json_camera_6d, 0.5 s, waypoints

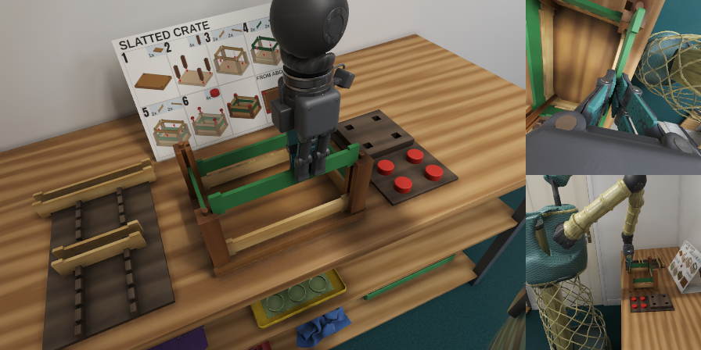R 72 -16 535, 9 70 71, 38 64 -67, 6. Base. Camera 1361, -9 -70 -71
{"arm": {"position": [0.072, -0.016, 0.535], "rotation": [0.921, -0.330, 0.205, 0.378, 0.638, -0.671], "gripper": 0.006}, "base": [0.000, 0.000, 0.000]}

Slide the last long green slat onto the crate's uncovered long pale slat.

{"arm": {"position": [0.076, 0.016, 0.566], "rotation": [0.921, -0.330, 0.205, 0.378, 0.638, -0.671], "gripper": 0.000}, "base": [0.000, 0.000, 0.000]}
